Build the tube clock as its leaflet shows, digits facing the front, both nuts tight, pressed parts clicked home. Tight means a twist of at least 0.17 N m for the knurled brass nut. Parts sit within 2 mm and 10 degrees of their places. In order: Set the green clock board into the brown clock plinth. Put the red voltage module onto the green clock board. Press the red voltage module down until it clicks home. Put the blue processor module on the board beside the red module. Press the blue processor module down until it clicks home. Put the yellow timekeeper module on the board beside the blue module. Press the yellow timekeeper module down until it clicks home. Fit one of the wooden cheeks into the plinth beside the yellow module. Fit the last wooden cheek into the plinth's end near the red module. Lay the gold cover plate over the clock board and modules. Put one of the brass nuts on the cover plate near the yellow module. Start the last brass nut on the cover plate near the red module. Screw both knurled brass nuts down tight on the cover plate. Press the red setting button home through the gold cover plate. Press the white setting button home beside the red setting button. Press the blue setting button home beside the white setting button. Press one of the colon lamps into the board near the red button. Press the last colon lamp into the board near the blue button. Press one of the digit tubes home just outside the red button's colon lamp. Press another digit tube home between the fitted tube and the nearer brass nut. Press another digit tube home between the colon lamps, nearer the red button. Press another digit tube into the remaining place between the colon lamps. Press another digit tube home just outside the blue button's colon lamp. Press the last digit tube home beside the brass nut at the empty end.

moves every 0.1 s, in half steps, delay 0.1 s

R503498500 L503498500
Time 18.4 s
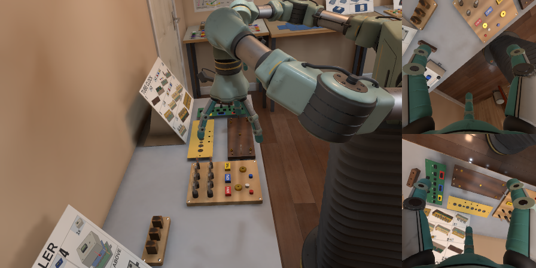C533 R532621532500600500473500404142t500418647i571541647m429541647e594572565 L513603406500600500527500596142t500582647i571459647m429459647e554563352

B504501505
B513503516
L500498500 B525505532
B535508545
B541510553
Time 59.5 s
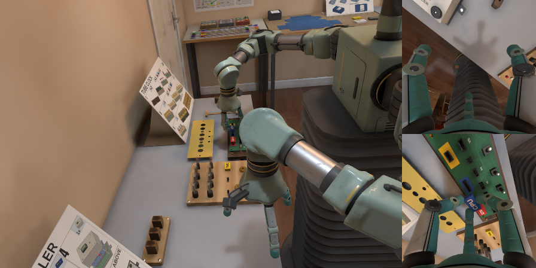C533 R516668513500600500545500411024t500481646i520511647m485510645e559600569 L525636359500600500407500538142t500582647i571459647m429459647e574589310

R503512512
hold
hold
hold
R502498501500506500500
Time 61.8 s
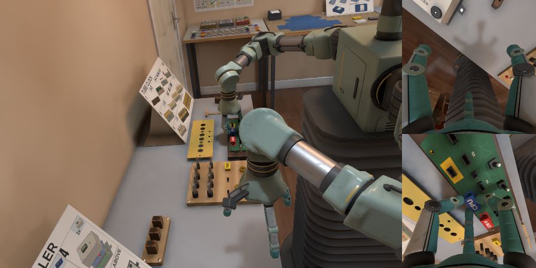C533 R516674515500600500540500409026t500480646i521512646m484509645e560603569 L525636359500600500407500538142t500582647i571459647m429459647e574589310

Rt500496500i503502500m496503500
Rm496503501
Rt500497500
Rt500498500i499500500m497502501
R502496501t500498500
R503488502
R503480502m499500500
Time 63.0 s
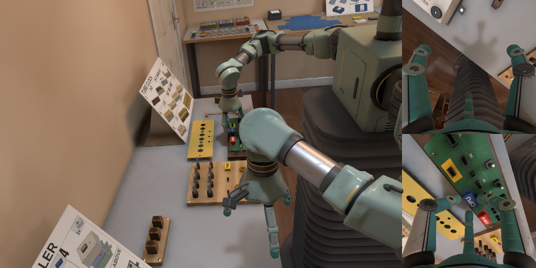C533 R517670515500600500540500408035t500474646i522513646m478513646e560601570 L525636359500600500407500538142t500582647i571459647m429459647e574589310

R503498500
Rt500507500i494496500m507496500
Rt500511500i491495500m510494500
Rt500511500i491495500m510494500
Rt500504500i497499500m502498499
Rt500504498i494497497m506496497
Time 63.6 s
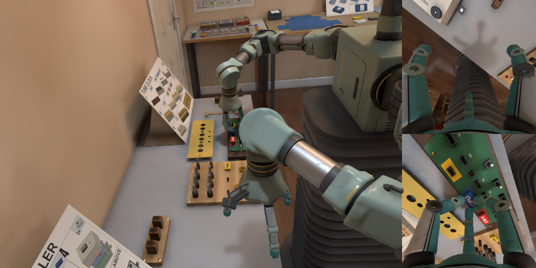C533 R517670515500600500540500408014t500485646i514508646m487507646e560601570 L525636359500600500407500538142t500582647i571459647m429459647e574589310

Rt500503500i498499500m503498500
Rt500503501i498498501
Rt500502501i499499501m501499501
Rt500501500i499499500m501500500
Rt500506497i493496496m508496496
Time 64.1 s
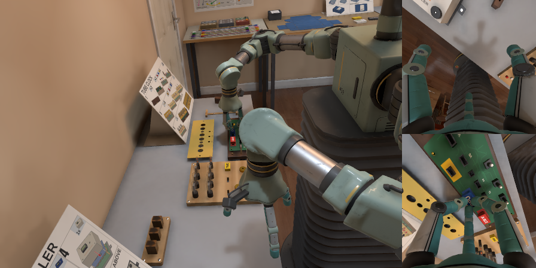C533 R517670515500600500540500408007t500489647i511506646m490505646e560601570 L525636359500600500407500538142t500582647i571459647m429459647e574589310

R502502501t500501500i498499500m501500500
R502510501t500503499i497498498m503498498
R502520501i498499499m503498499
R503524500t500498501i501501502m498501502
R504530498m498501502
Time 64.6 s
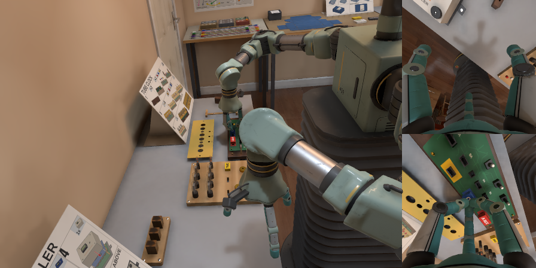C533 R517671515500600500540500408000t500492645i508504645m493504645e560602570 L525635359500600500407500538142t500582647i571459647m429459647e574589310

R504536498t500501500i499499499m502499499
R503540500t500506498i493496496m508496496
Rt500510496i488494493m512494493
Rt500510495i488493492m512493492
R506538499
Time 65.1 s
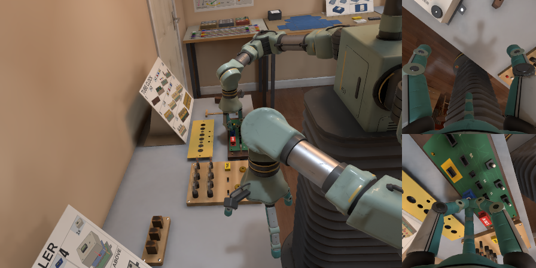C533 R516671515499600501540501408000t500493644i506503644m495504644e560602569 L525636359500600500407500538142t500582647i571459647m429459647e573589310

Rm512492493
hold
R506534499
R506526499
R506516499
R506508499
R506502499i489494494m511493493
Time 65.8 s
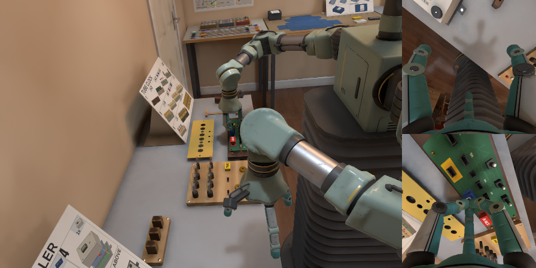C533 R516671515499600501540501408000t500493643i507503643m495503644e560602569 L525636359500600500407500538142t500582647i571459647m429459647e573589310

R506496499t500505498i492496496m507495496
R506490499t500497501i501502500m498501500
R506482499t500491502i507505502m492505502
R504476498t500492502i507505502m492505502
R501472488t500494502i506504502m493504502
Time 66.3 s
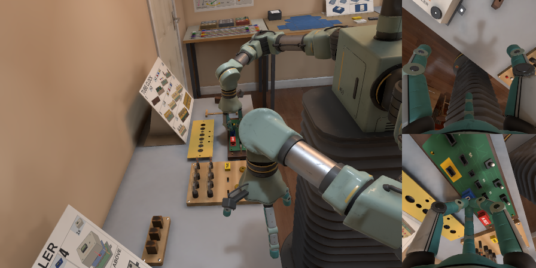C533 R517670515500600500540500409008t500487645i510506645m491506645e560601570 L525636359500600500407500538142t500582647i571459647m429459647e574589310

R498474469t500495501i505503501m494503501
R491480431500498500500i504502501
R485486398500496500500t500496500i504502500m496502500
R480494371t500496500i504502500m496502500e418506408
R478500360500494500500i503502500e414506390
